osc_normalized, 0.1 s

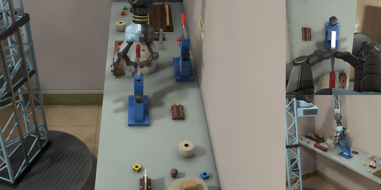R 495 100 183, 8 -30 -95, -92 -38 5, 6, tips 0 -17 157, 30 95 176, 0 13 160, -30 99 175. Base. Camera 1033 -1218 1136, -29 74 -61, 93 37 1

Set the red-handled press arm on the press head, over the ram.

[0.000, 0.000, 0.000, 0.000, 0.000, 0.000, 1.00, 0.000, 0.000, 0.000, 0.000, 0.000, 0.000, 0.000, 0.000, 0.000, 0.000, 0.000, 0.000, 0.000, 0.000, 0.000]
